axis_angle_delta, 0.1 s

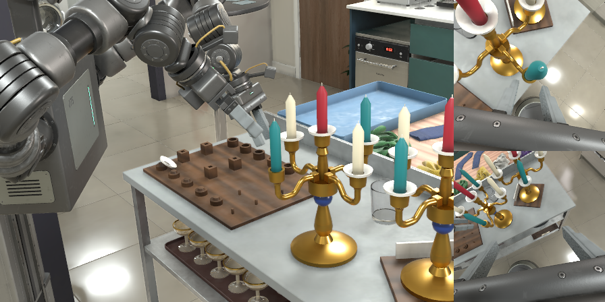R 498 -278 524, 55 30 -78, 39 -92 -8, 110. L 533 63 348, 38 -18 -91, -43 -90 0, 38. Camera 541 -1300 889, -6 92 -39, 100 4 -7

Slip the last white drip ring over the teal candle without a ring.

right position: -0.1 0.1 0.0; rotation: -0.78 -0.54 -0.32 0.1
left position: -2.6 4.0 -1.2; rotation: -0.01 0.73 0.69 2.2
